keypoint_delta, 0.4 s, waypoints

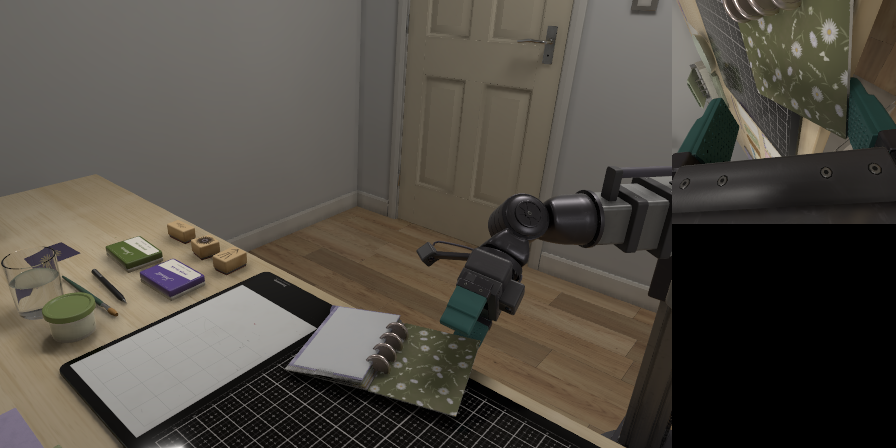R 165 421 575, -51 60 -62, 26 79 55, 94. Base. Camera 468, 0 42 91, 100 -1 0

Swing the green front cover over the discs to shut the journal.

R493487532477457517509457428 B500500500
